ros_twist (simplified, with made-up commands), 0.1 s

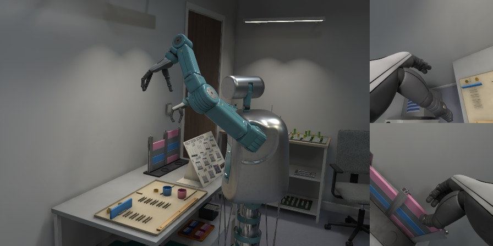R 441 -657 333, 5 5 -100, 95 -30 3, 30, tips 15 25 124, 22 69 125, 4 69 125. L 476 178 626, 0 1 -100, -100 0 0, 96, tips 15 12 123, 21 -106 124, 4 -106 125. Base. Camera 298 1633 750, 3 -98 -18, -100 -4 4

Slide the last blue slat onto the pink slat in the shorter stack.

right_twist: {linear: {x: 0.000, y: 0.000, z: 0.000}, angular: {x: 0.00, y: 0.00, z: 0.00}}
right_gripper: {position: 0.030}
right_thumb: {thumb_x: 0.000, thumb_y: 0.000, thumb_z: 0.000}
right_index: {index_x: 0.000, index_y: 0.000, index_z: 0.000}
right_middle: {middle_x: 0.000, middle_y: 0.000, middle_z: 0.000}
left_twist: {linear: {x: 0.000, y: 0.000, z: 0.000}, angular: {x: 0.00, y: 0.00, z: 0.00}}
left_gripper: {position: 0.096}
left_thumb: {thumb_x: 0.000, thumb_y: 0.000, thumb_z: 0.000}
left_index: {index_x: 0.000, index_y: 0.000, index_z: 0.000}
left_middle: {middle_x: 0.000, middle_y: 0.000, middle_z: 0.000}
cmd_vel: {linear: {x: 0.093, y: 0.165}, angular: {z: 0.43}}
